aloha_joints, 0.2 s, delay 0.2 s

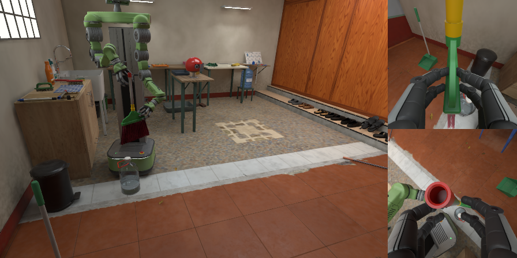R joints -31 -7 71 53 58 -116 109, 491 141 1029, 14 46 -87, 84 -52 -14, 34, tips 18 -25 146, 18 25 146, -18 25 146, -18 -25 146. L joints 35 -14 14 70 89 -86 12, 457 200 756, 61 -62 -50, -71 -70 0, 5, tips 18 11 146, 18 -11 145, -18 -19 145, -18 20 146. Torso joints 765. Base. Camera 2111 526 1347, -92 6 -39, 5 100 2
[0.612, -0.239, 0.249, 1.215, 1.546, -1.498, 0.206, 0.04, 0.018, 0.011, 0.146, 0.018, -0.011, 0.145, -0.018, -0.019, 0.145, -0.018, 0.020, 0.146, -0.534, -0.127, 1.246, 0.921, 1.008, -2.021, 1.895, 0.27, 0.018, -0.025, 0.146, 0.018, 0.025, 0.146, -0.018, 0.025, 0.146, -0.018, -0.025, 0.146, 0.765, 0.000, 0.000, 0.000]

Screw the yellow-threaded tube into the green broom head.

[0.614, -0.237, 0.247, 1.212, 1.551, -1.499, 0.202, 0.00, 0.018, -0.015, 0.131, 0.017, 0.025, 0.120, -0.019, 0.015, 0.127, -0.018, -0.014, 0.129, -0.365, -0.262, 0.975, 1.120, 1.233, -1.555, 1.232, 0.27, 0.018, -0.025, 0.146, 0.018, 0.025, 0.146, -0.018, 0.025, 0.146, -0.018, -0.024, 0.146, 0.765, 0.000, 0.000, 0.000]
